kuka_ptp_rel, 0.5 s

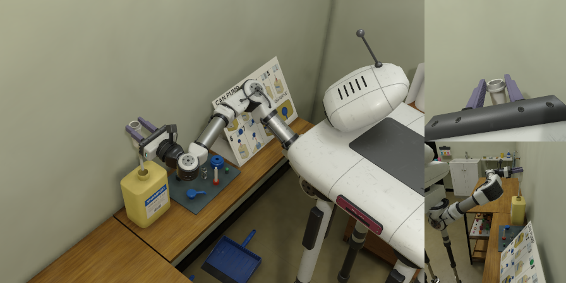R joints -2 122 -86 111 -157 103 -85, 655 426 429, 97 17 17, 17 -99 1, 40. Torso joints 526. Base. Camera -325 920 1377, 56 -46 -69, -64 -77 -1

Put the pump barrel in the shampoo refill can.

PTP_REL {A1 -2.29, A2 -5.14, A3 -8.14, A4 4.20, A5 -5.83, A6 4.38, A7 6.47}
GRIP(33.6)
SET_torso({t1 1.5})
